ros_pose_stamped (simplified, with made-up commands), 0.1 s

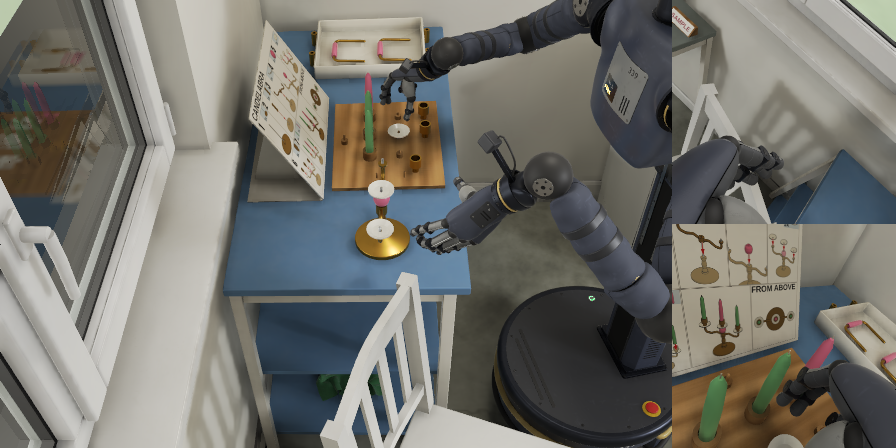R 480 -386 152, 24 10 -96, 41 -91 0, 68, tips 15 5 124, 24 89 126, 6 88 126, -10 40 66, -22 39 59. L 551 218 394, 25 -80 -55, -75 -52 42, 96, tips 15 12 123, 21 -106 124, 4 -106 125, -13 -107 122, -28 -104 102. Base. Camera 843 1122 1332, -9 -69 -72, -98 18 -6
right_pose: {position: {x: 0.4801, y: -0.3855, z: 0.1523}, orientation: {x: -0.970, y: -0.206, z: -0.130, w: 0.026}}
right_gripper: {position: 0.0684}
right_thumb: {thumb_x: 0.0148, thumb_y: 0.0051, thumb_z: 0.1243}
right_index: {index_x: 0.0238, index_y: 0.0885, index_z: 0.1256}
right_middle: {middle_x: 0.0059, middle_y: 0.0885, middle_z: 0.1256}
right_ring: {ring_x: -0.0100, ring_y: 0.0402, ring_z: 0.0657}
right_little: {little_x: -0.0215, little_y: 0.0388, little_z: 0.0591}
left_pose: {position: {x: 0.5512, y: 0.2183, z: 0.3941}, orientation: {x: 0.818, y: -0.321, z: 0.298, w: 0.372}}
left_gripper: {position: 0.0960}
left_thumb: {thumb_x: 0.0150, thumb_y: 0.0120, thumb_z: 0.1231}
left_index: {index_x: 0.0211, index_y: -0.1056, index_z: 0.1242}
left_middle: {middle_x: 0.0040, middle_y: -0.1062, middle_z: 0.1253}
left_ring: {ring_x: -0.0126, ring_y: -0.1069, ring_z: 0.1215}
left_little: {little_x: -0.0281, little_y: -0.1044, little_z: 0.1022}
base: {forward: 0.0000, left: 0.0000, turn_left: 0.000}

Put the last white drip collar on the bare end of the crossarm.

right_pose: {position: {x: 0.4661, y: -0.4230, z: 0.1214}, orientation: {x: -0.980, y: -0.154, z: -0.127, w: 0.018}}
right_gripper: {position: 0.0681}
right_thumb: {thumb_x: 0.0149, thumb_y: 0.0053, thumb_z: 0.1243}
right_index: {index_x: 0.0237, index_y: 0.0880, index_z: 0.1256}
right_ring: {ring_x: -0.0101, ring_y: 0.0395, ring_z: 0.0655}
right_little: {little_x: -0.0210, little_y: 0.0386, little_z: 0.0586}
left_pose: {position: {x: 0.5513, y: 0.2184, z: 0.3940}, orientation: {x: 0.819, y: -0.321, z: 0.298, w: 0.372}}
base: {forward: 0.0001, left: 0.0000, turn_left: 0.000}
